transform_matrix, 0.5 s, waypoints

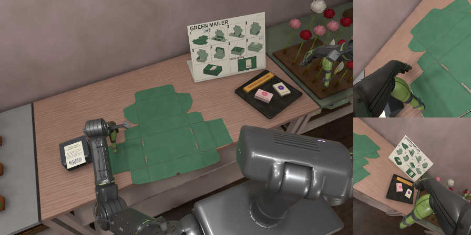R 381 -453 1173, -1 -1 -100, 100 0 -1, 96, tips 15 -12 123, 21 106 124, 4 106 125, -13 107 122, -28 104 102. L 573 308 902, -14 3 -99, -97 19 15, 96, tips 15 12 123, 21 -106 124, 4 -106 125, -13 -107 122, -28 -104 102. Base. Camera -68 207 1806, 58 -17 -80, -35 -93 -6
right matrix: -0.001 1.000 -0.006 0.381 1.000 0.001 -0.006 -0.453 -0.006 -0.006 -1.000 1.173; gripper: 0.096; thumb: 0.015 -0.012 0.123; index: 0.021 0.106 0.124; middle: 0.004 0.106 0.125; ring: -0.013 0.107 0.122; little: -0.028 0.104 0.102
left matrix: -0.192 -0.971 -0.145 0.573 -0.981 0.190 0.028 0.308 0.000 0.147 -0.989 0.902; gripper: 0.096; thumb: 0.015 0.012 0.123; index: 0.021 -0.106 0.124; middle: 0.004 -0.106 0.125; ring: -0.013 -0.107 0.122; little: -0.028 -0.104 0.102
base: 0.000 0.000 0.000

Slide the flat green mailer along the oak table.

right matrix: -0.080 0.995 -0.061 0.473 0.992 0.073 -0.105 -0.370 -0.100 -0.069 -0.993 1.033
left matrix: -0.192 -0.971 -0.145 0.574 -0.981 0.190 0.028 0.308 0.001 0.148 -0.989 0.902
